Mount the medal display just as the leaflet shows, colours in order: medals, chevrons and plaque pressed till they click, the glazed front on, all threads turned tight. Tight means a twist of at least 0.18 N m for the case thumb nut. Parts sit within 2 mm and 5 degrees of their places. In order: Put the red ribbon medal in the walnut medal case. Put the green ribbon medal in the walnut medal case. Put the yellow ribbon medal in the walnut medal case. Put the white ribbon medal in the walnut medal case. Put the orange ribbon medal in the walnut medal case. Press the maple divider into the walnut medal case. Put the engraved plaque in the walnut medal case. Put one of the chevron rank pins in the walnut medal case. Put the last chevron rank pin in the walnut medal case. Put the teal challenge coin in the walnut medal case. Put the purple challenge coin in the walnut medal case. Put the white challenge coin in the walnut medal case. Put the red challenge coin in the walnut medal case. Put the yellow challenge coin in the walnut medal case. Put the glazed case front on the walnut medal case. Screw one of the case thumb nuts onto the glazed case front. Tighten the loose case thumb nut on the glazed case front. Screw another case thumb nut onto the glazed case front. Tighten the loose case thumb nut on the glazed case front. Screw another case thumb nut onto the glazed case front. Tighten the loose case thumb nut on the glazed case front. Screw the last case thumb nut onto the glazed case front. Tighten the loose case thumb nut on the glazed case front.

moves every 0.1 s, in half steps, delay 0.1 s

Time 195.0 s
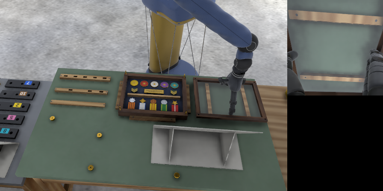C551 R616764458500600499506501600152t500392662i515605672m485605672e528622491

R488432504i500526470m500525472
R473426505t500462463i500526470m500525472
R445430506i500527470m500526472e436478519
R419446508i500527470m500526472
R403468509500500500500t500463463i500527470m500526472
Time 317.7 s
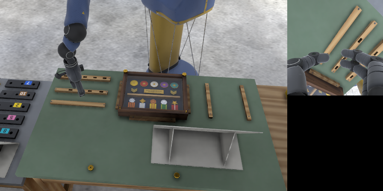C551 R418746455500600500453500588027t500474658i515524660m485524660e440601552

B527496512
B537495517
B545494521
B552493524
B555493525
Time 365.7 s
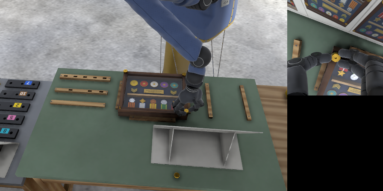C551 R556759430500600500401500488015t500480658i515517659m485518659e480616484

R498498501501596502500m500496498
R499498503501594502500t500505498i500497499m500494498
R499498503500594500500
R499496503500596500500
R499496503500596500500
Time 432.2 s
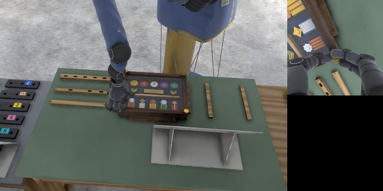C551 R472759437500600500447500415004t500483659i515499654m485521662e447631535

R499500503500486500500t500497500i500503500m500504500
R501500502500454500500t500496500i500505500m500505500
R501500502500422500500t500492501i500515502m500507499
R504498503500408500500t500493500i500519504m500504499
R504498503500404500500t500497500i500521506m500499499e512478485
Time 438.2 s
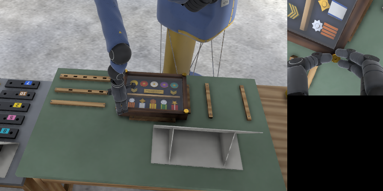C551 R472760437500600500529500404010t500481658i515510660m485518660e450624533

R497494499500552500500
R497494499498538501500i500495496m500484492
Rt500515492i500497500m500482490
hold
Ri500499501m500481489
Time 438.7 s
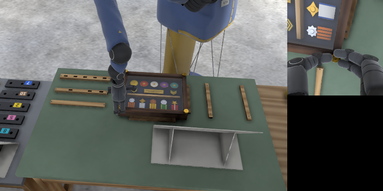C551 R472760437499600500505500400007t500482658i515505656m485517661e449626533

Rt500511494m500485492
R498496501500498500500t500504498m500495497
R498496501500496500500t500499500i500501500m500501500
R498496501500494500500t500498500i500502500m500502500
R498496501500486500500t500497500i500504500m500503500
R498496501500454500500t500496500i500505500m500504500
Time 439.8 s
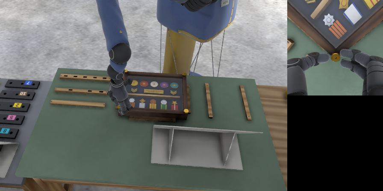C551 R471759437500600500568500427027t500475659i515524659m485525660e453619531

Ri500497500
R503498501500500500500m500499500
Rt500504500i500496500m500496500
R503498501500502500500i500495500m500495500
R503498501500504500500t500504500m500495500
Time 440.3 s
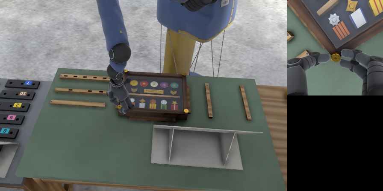C551 R471759437500600500574500432024t500476659i515523660m485523660e453618531

R503498501500506500500t500503500i500495500m500495500
R502498499500506500500t500498500i500495500m500495500
R502498499500510500500m500499500
R503498501501516502500i500495500
R502498504501532502500i500495500m500501499
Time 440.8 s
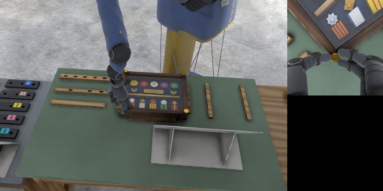C551 R471759437501600500569500428016t500478659i515516660m485517661e453619531

R501498502498548501500i500495500e487528500
R503496501498556501500t500504499i500499499m500496499
R501496502500558500500t500510496i500496497m500491497
R500498500500558500500t500515493i500492494m500487494
R500498500500554500500t500513493i500491495m500485493
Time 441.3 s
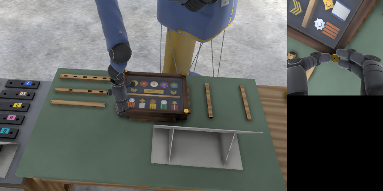C551 R472759437500600500532500405012t500480658i515511659m485518661e450623533

R498498501500534500500t500514492m500483491
R499500503500512500500t500514492i500494498
Ri500494499m500483491
hold
Rt500511494i500496499m500486493
R498500501t500504498i500499500m500495498
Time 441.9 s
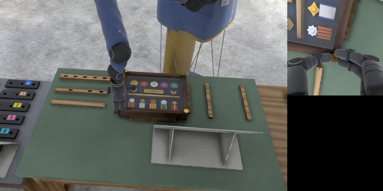C551 R472759437500600500507500400009t500481658i515508657m485518662e449625534

R498498501t500499500i500501500m500501500
R499496503t500498500i500502500m500502500
R498494501t500496500i500504500m500504500
Rt500495500i500505500m500505500
Rt500495500i500514502m500506499
Ri500518503m500503499
Ri500519504m500501499
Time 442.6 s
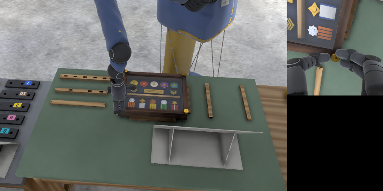C551 R472759437500600500507500400020t500476658i515512656m485524662e449625534

Rt500502500i500507502m500497499
R503500501i500498500
R500502500i500495500
R500502500i500496500
R501502502t500500501
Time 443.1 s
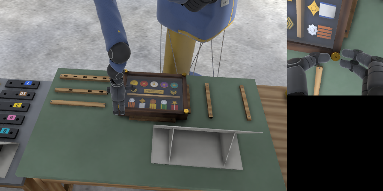C551 R471759437500600500507500400024t500476658i515524660m485522660e449625534

R503502501
hold
hold
R504498503500502500500t500501500i500499500m500498500
Rt500505500i500495500m500495500
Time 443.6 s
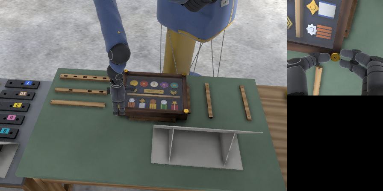C551 R471760437500600500507500400023t500476659i515522660m485522660e449626533

R504496503m500495500
Rt500504500i500495501m500495500
R503498501500502500500t500498499i500495500m500495499
R502498499500504500500i500495500m500500499
R503498501500508500500t500503498i500498499m500498499
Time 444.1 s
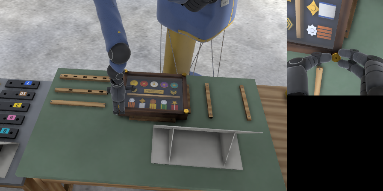C551 R471760437500600500505500400015t500479659i515517660m485517661e449626533

R503498501500514500500t500510496i500496497m500494497
R503496501500526500500t500512495i500493496m500491496
R503496501500536500500t500510495i500493496
R503496501501526502500t500510494i500492495m500490495e495518494
Rt500512494i500491495m500488494
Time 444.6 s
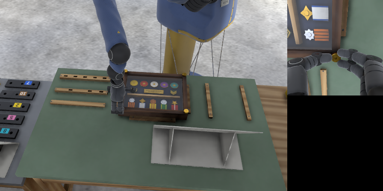C551 R471760437501600500486500401012t500481658i515514660m485516660e448628534

R502496499t500513493i500490494m500487493
hold
R502496499500506500500
R502496499500524500500
R502496499498542501500
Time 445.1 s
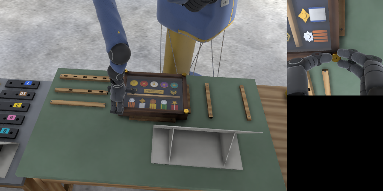C551 R471760437500600501481500402011t500481658i515514660m485517660e448629534

R500496500498532501500
R500496500500514500500
hold
hold
R500496500500524500500i500493495m500485493
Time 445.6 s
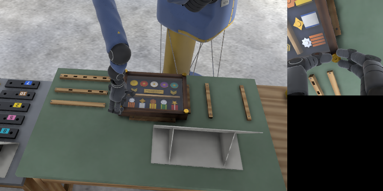C551 R472760437500600500462500407011t500481658i515512659m485518660e447630534

R500496500500544500500
R498496501498534501500
Ri500496497m500485492
hold
hold
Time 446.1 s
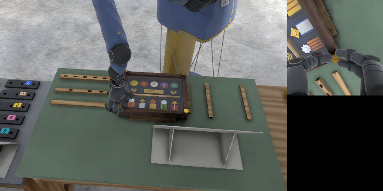C551 R472760436500600500444500417010t500481658i515509658m485518660e447632534

Rt500507496i500499499m500492496
R497494504t500499500i500499500m500499500
R497492504t500498500i500502500m500501500
R497488504t500497500i500503500m500502500
R497478504t500497500i500505500m500503499
R499466503t500493500i500513501m500507500
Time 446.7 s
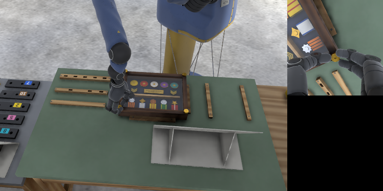C551 R472759436500600500444500417015t500478658i515512658m485520661e447632535

R501448502t500486501i500521501m500515500
R504432503t500485507i500526513m500521513
R501422502t500483516i500522517m500519516
R503420501t500487514e525442501
R504420500502500499500i500505506e529436499
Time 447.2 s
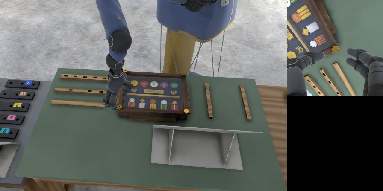C551 R471742437499600499443499418064t500457670i515543673m485544674e448625539

R504424500t500495503e521458501
R502454499t500499500e508484498
Rt500501499
hold
Rt500501500
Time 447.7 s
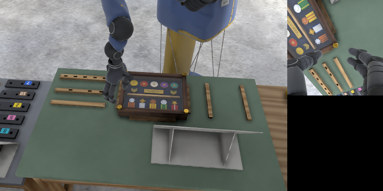C551 R471730437500600500443500418071t500453675i515545676m485546677e453614541

hold
hold
R504496503
R505496502
hold
hold
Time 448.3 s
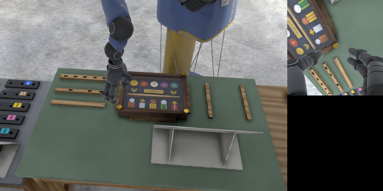C551 R472730437500600500443500418070t500453675i515545676m485546677e453614541

hold
hold
hold
hold
hold
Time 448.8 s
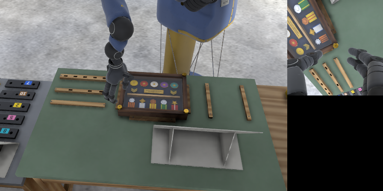C551 R472730437500600500443500418070t500453675i515545676m485546677e453614541

hold
hold
hold
hold
hold
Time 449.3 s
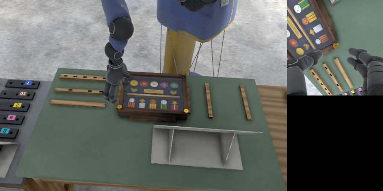C551 R472730437500600500443500418070t500453675i515545676m485546677e453614541

done
